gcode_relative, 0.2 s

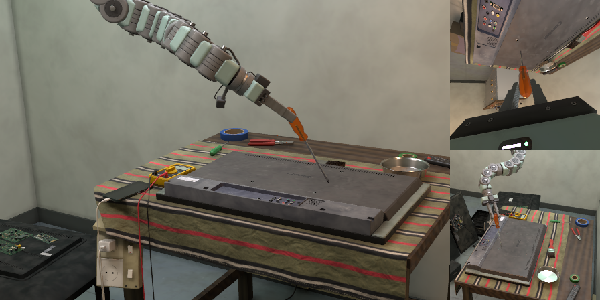R 726 1 1025, 59 52 -61, -66 75 0, 28. Base. Camera 1484 -1513 1438, -52 81 -29, 85 53 -4

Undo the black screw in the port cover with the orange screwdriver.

G91 G1 X-0.6 Y0.7 Z0.0 A-0.1 B-0.1 C-0.2 S0.9
